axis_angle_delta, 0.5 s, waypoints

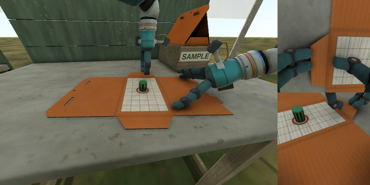R 456 -118 827, 37 77 -52, 91 -40 4, 126, tips 0 -102 125, 12 102 129, -12 103 128. L 562 -29 834, -7 1 -100, -100 -1 7, 31, tips 0 22 130, 12 -26 133, -12 -26 133. Base. Head 0 32. Camera 189 0 968, 85 0 -52, 0 -100 0

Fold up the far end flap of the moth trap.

right position: 0.1 -0.1 -1.2; rotation: -0.33 0.35 -0.88 1.5; thumb: 0.0 0.4 0.3; index: 0.0 0.0 0.0; middle: 0.0 -0.1 0.0
left position: -2.4 -0.1 0.9; rotation: 0.29 0.67 -0.68 1.0; gripper: 2.0; thumb: 0.0 0.0 0.0; index: 0.0 1.1 -0.4; middle: 0.0 1.0 -0.4
base: 0.0 0.0 0.0
